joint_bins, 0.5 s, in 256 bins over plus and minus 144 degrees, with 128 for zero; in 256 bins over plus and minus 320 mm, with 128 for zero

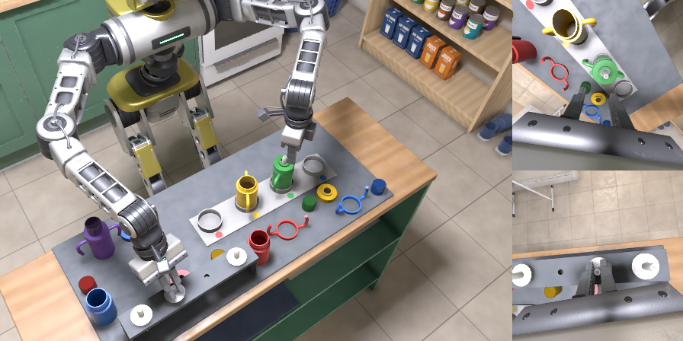R joints 93 39 -97 52 -88 60 7, 674 -331 134, 45 6 -89, 13 -99 -1, 12. L joints 107 21 -105 72 -75 87 -97, 536 111 184, 3 3 -100, -57 82 1, 42. Torso joints 389. Base. Camera 1141 -494 1185, -48 38 -79, 58 81 4

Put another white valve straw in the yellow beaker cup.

137 127 128 127 131 137 128 0 129 125 124 122 130 126 175 132 128 128 128 128
